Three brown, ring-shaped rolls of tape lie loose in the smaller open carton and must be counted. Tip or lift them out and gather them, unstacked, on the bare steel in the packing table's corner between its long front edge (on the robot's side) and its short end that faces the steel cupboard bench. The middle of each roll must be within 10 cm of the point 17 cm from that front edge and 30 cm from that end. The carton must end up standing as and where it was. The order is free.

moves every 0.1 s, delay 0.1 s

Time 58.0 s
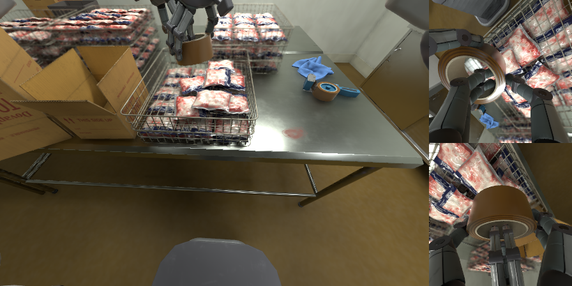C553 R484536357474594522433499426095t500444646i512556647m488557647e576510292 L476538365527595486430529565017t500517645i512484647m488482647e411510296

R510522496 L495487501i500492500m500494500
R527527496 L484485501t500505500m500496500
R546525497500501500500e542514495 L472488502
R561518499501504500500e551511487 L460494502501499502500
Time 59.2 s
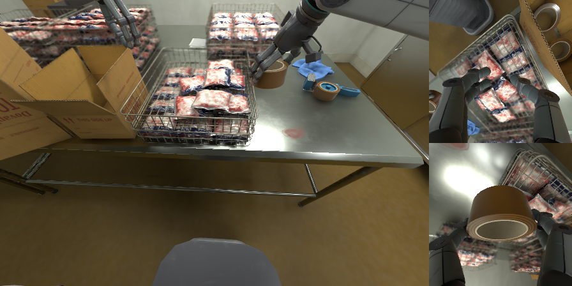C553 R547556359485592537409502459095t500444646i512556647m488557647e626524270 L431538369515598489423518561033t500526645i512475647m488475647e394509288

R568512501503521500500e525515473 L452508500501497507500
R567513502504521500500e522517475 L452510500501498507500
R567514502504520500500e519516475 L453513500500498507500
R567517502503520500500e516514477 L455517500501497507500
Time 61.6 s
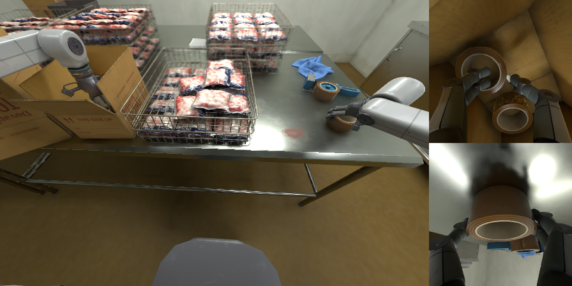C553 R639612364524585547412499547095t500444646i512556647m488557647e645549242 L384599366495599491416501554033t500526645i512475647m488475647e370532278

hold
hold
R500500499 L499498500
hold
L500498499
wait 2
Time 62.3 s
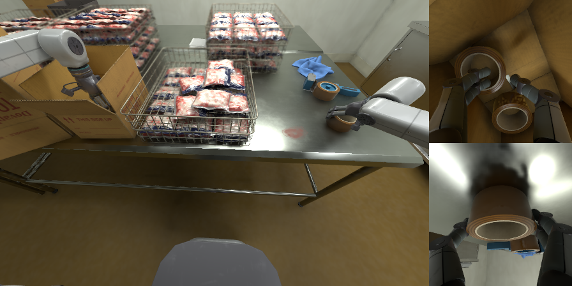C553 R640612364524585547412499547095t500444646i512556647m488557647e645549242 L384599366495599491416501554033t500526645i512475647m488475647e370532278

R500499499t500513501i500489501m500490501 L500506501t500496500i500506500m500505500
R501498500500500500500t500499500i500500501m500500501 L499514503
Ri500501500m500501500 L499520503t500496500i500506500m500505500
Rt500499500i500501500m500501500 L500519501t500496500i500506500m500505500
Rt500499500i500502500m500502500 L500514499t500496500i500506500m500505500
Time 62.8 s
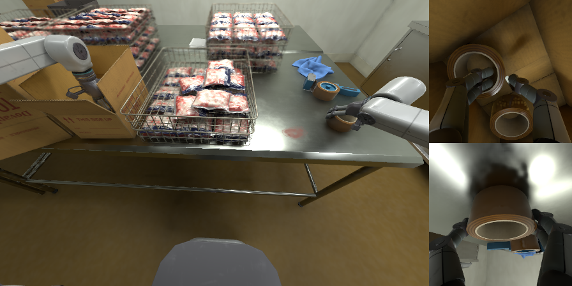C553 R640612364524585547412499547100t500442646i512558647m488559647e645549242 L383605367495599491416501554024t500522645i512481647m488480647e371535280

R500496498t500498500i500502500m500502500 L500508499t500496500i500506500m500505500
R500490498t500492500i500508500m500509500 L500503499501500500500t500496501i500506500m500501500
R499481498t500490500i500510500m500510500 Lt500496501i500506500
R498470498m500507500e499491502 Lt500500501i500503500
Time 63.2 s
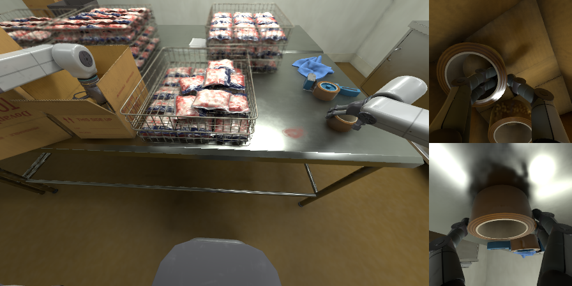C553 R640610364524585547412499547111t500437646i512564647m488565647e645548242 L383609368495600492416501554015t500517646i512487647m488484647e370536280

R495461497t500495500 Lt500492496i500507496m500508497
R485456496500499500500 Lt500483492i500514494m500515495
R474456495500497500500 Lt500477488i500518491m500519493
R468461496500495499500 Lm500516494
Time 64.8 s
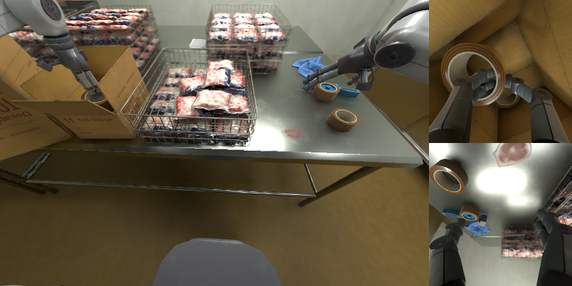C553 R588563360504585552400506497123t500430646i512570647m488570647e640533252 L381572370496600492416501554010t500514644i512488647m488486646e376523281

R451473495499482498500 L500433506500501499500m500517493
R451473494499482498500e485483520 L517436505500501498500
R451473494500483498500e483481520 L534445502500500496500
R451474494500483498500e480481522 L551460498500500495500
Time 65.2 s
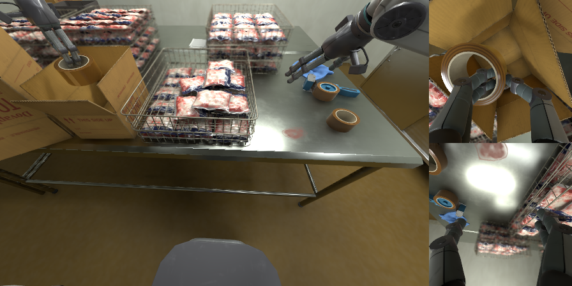C553 R568553358494586551404510473123t500430646i512570647m488570647e634526260 L384546373498600492417503555010t500514644i512488647m488486646e388514287

R451475495499482498500e478482523 L560474495500500495500
R450475495499482498500 L565487493500501495500
R450475494499483498500 L566494492500501495500
R449476494499482498500 L568499491500500494500
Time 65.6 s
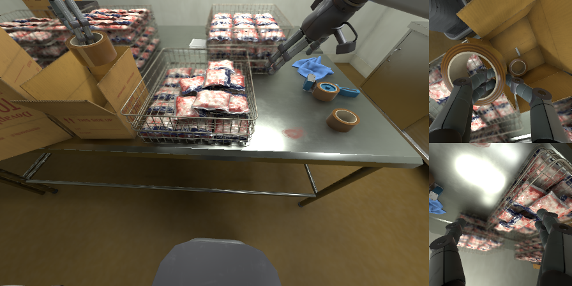C553 R547543357485587547414512450123t500430646i512570647m488570647e624519269 L409537372505600492417508556010t500514644i512488647m488486647e392511288

R450476494499482498500e470484522 L567500491500500494500e512499507
R451477494500483498500e468484521 L566500492500500494500e515499508
R449476494500484498500e465484521 L568500491501501494500e517499510
R448477495500485498500e462486522 L569499491501501494500e520501511
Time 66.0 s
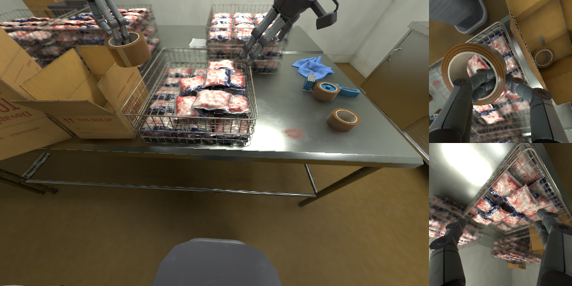C553 R526533354477588541430514430123t500430646i512570647m488570647e612512277 L436537369512599493418514556010t500514644i512488647m488486647e397510290

R449480496499487498500e460487520 L567500491500500494500e524501513
R448483497500490499500e458487518 L564500492500500495500
R449486498500493500500 L557499493
R454491499 L546498494500500498500
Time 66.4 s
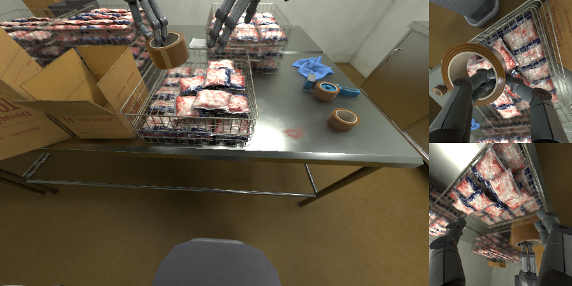C553 R504526353472589536443515419123t500430646i512570647m488570647e595506284 L463537366518598493420519557010t500514644i512488647m488486647e406509294

R462499500500498500500 L532499495
R473504502 L517499497
R482506503
R492504502
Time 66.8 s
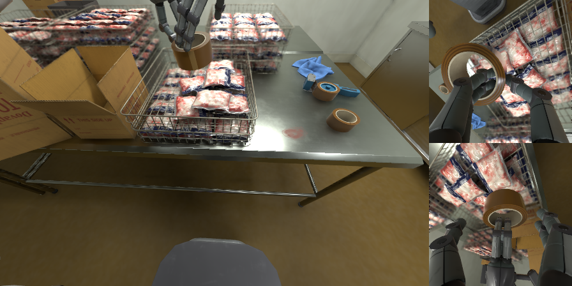C553 R490526354472589535445515418123t500430646i512570647m488570647e585506288 L475538365519598493420520556010t500514644i512488647m488486647e410509296

hold
hold
R502498498
Lt500480491i500521490m500518492
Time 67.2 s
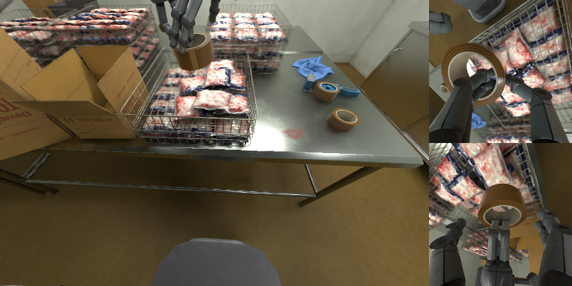C553 R488527354472589535445515418123t500430646i512570647m488570647e584506288 L475538365519598493420520556010t500514644i512488647m488486647e410509296

hold
R500504500t500505500i500496500m500496500e499501501
R498514502501500502500e503506503
R496520504501500503500i500496499m500497499e504511505
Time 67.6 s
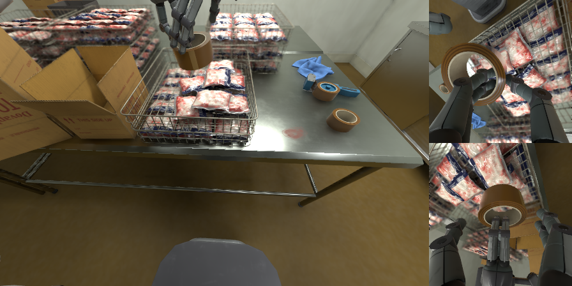C553 R488529355471589535445515418118t500432646i512567647m488567647e585507288 L475538365520598493420520556010t500514645i512489647m488486646e410509296

R495522506501500503500t500502499i500496499m500497499e501514508
R495519506501500502500t500502500i500496500m500497500e500511506
R496510504t500502500i500495500m500495500
R498505501t500503500i500494500m500495500
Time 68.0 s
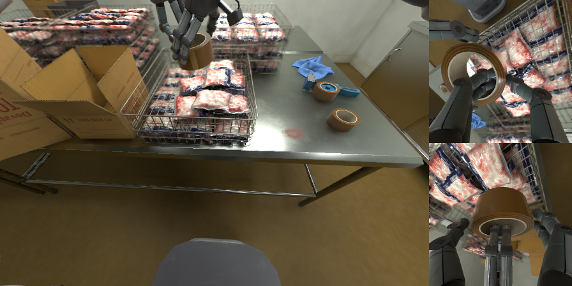C553 R486537358468587537445514418110t500436646i512562646m488563647e586510290 L475538365519598493420520556010t500514645i512489647m488486646e410509296

Rt500503500
Rt500503500i500494500m500501500
Rt500503500i500500501
Rt500503500
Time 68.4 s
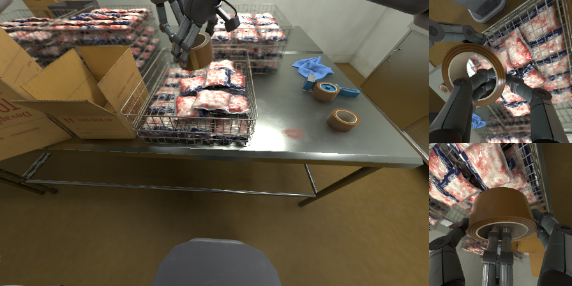C553 R485538358468587537445514418103t500440646i512558646m488561647e586510290 L475538365520598493420520556010t500515645i512488647m488487646e410509296

Rt500503500
Rt500503500i500500499
Rt500503500i500501500
hold
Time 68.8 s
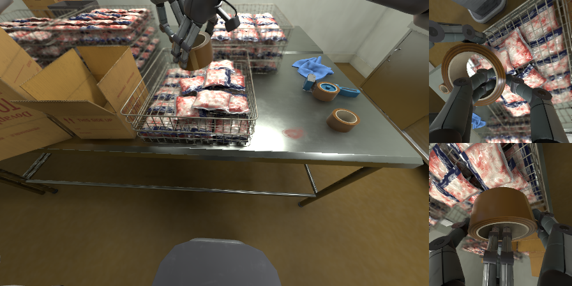C553 R485538358468587537445514418101t500443646i512560646m488562647e586510290 L475538365519598493420520556010t500515645i512489647m488487646e410510296

Ri500496501m500496501
Rt500512501i500487501m500488502
Rt500522500i500480501m500481502
Rt500525500i500479501m500480502
Rt500525499m500481501
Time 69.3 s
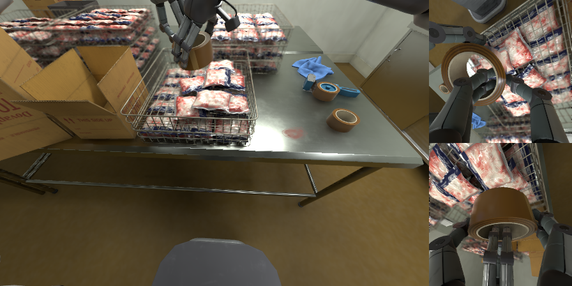C553 R485538358468587537445514418096t500445646i512557647m488559647e586510290 L475538365520598493420520556010t500515645i512489647m488487646e410510296

Ri500479501
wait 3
Lt500489495i500512494m500510496
R501497499 L500497498t500499500i500501500m500501500
Lt500501500i500499500m500499500
R501497498 Lt500501500i500499500m500499500
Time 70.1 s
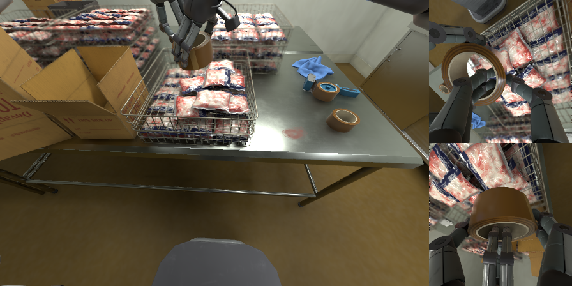C553 R485538358468587537445514418095t500446646i512557647m488559647e585510290 L475537365520598493420520556013t500516645i512487648m488485647e410509296

Lt500502499i500499499m500498499
R501499499 L500497498t500502499i500498499m500498499
R504510500 L496490498t500509500i500489499m500492499
R510523501 L490484498t500509501i500486499m500491500
R528529503 L475487500501502500500t500506501i500490500
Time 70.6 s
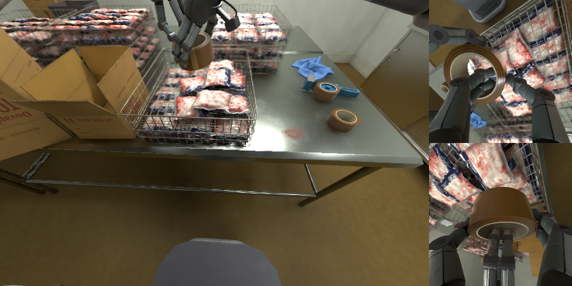C553 R486541358468587537445514418095t500446646i512557647m488559647e588513291 L474535365520598493420520556024t500522645i512480647m488480646e410508295

R547526505e539517492 L459494503501505500500i500497500
R562520506500501501500e549517484 L447503505502512501500m500499500
R569515505499502502500e550518480 L444509505503520503500
R571512505499504502500e547520478 L444513505505528504500
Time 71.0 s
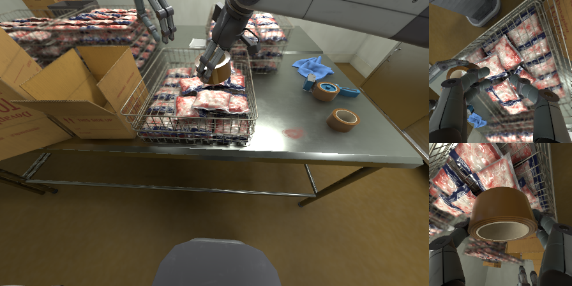C553 R505552361468587537444514418096t500446646i512558647m488559647e606519285 L456534366518598493427518566034t500526645i512474647m488475646e401510293

R573511506499505502500e544520475 L443513506506532504500
R572513506499505502500e539519474 L443513506506534505500
R571514506498506503500e535518473 L442513506506534505500
R569516506498506503500e531519473 L444514506506534505500
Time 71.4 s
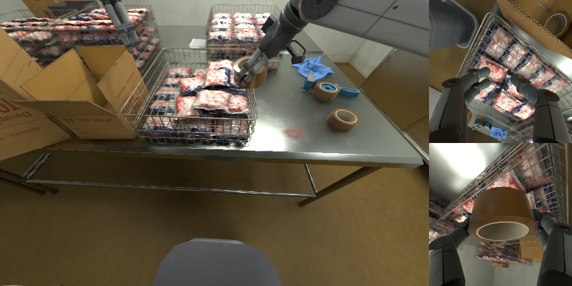C553 R535557364467586538438511422096t500446646i512558647m488559647e624527274 L432540370509599494463509592034t500526645i512475647m488475646e392513289

R570517506499506502500e527519474 L443515506506535504500
R570518506499505502500e523517475 L444518507506535504500
R569521506499505502500e520517476 L446523508506535505500
R568522506499506503500e516515479 L451530510506534505500
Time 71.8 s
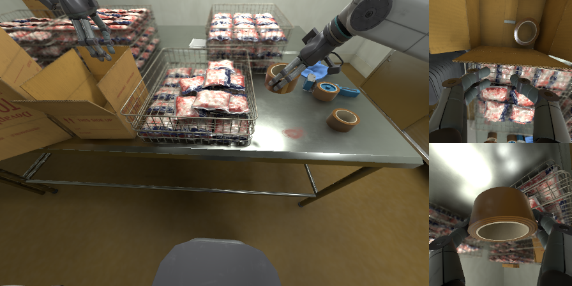C553 R563566367466586539432506427096t500446646i512558647m488559647e635535262 L409548373503600500510500599034t500526645i512475647m488475646e383517285

R567524506499506503500 L456536511506532504500
R567527506499506503500 L464542513505526503500
R564530506499505502500 L473547514503519503500
R563536506499505502500 L483553515502511502500
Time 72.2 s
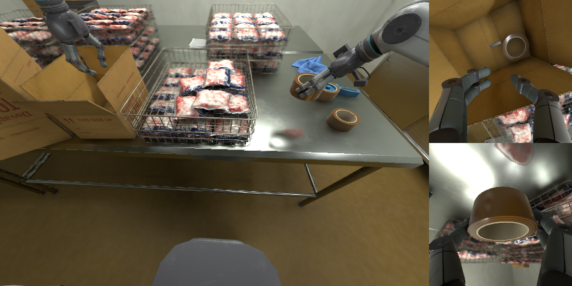C553 R591576370466585540426502433096t500446646i512558647m488559647e640541254 L392564379499600507549495587034t500526645i512475647m488475646e377525283

R555540506499504502500e502509498 L491553515
R541548504 L496552513
R525552502 L498549511
R511550499 L499541507
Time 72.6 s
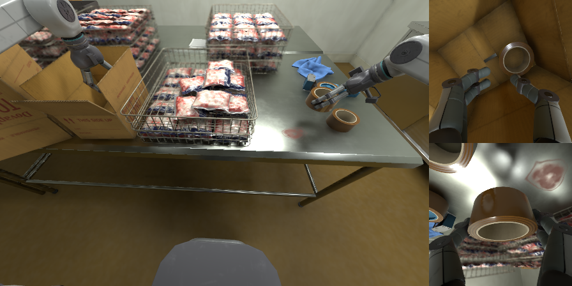C553 R611595373466585541423499436096t500446646i512558647m488559647e641546252 L388586385498600508554495584034t500526645i512475647m488475646e378534287

R503539499 L499530504
R500525499 L500518500
R499517498 L500512498
R499507498 L500505498
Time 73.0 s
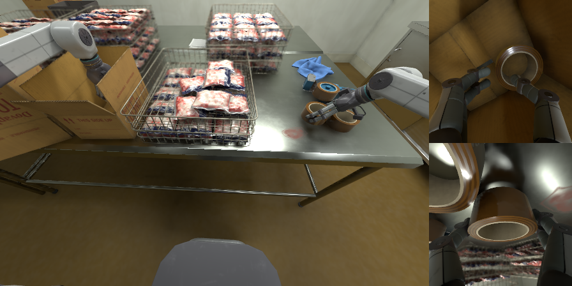C553 R613611373466585541423500436096t500446646i512558647m488559647e641550252 L388599387498600508554494584034t500526645i512475647m488475646e378538288

R499501499
hold
hold
hold
hold
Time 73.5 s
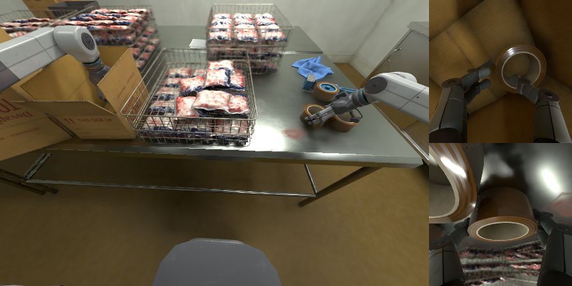C553 R613612373466585541423499436096t500446646i512558647m488559647e641550253 L388600387498600508554494584034t500526645i512475647m488475646e378538288

Rt500512500i500489501m500491501 L499506499t500495500i500505500m500504500
R499498499t500501500i500500501m500500501 L499514500500501500500
Rt500499500i500501500m500501500 L499520500t500495500i500505500m500504500e506506507
Rt500499500i500502500m500502500 L500520500t500495500i500505500m500504500
Rt500498500i500502500m500502500 L500513499t500495500i500505500m500504500
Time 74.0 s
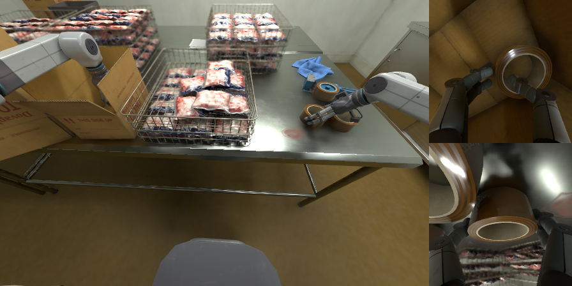C553 R613612373466585540423499436100t500443646i512560647m488561647e641550253 L387606387498600508555495583024t500520645i512480647m488479646e379540289

R500496498t500498500i500502500m500502500 L500509498t500495500i500505500m500504500
R500491498t500490500i500508500m500508500e499496502 Lt500495500i500505500m500504500
R501484498t500488500i500508500m500509500e499494502 L500500498t500495500i500505500m500504500
R501475498m500506500e499492502 Lt500495500i500500499m500504500
